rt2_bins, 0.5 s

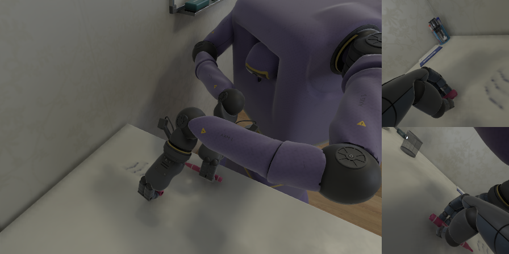R 457 260 783, 14 14 -98, 69 69 19, 8, tips 17 26 105, 26 50 106, 7 50 106. L 606 268 783, 3 -7 -100, -80 -59 2, 8, tips 18 -28 105, 26 -51 106, 7 -51 106. Camera 631 593 1295, -23 -70 -68, -96 28 4

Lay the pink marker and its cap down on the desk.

0 128 128 114 127 130 128 255 128 128 128 128 128 128 128 128 128 128 128 114 128 128 128 255 128 128 128 128 128 128 128 128 128
